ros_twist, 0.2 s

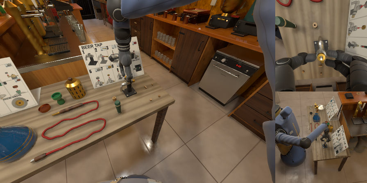R 663 89 137, 0 0 -100, 93 38 0, 25, tips 0 -25 158, 15 23 160, -15 22 160. Head 2 45. Camera 137 1 540, 71 3 -71, 4 -100 0

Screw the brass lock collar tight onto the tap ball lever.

twist: {linear: {x: -0.001, y: 0.000, z: 0.008}, angular: {x: 0.00, y: 0.00, z: 1.19}}
gripper: {position: 0.024}
thumb: {thumb_x: 0.000, thumb_y: 0.000, thumb_z: 0.000}
index: {index_x: 0.000, index_y: -0.009, index_z: 0.001}
middle: {middle_x: 0.000, middle_y: 0.000, middle_z: 0.000}
head: {pan: 0.00, tilt: 0.00}
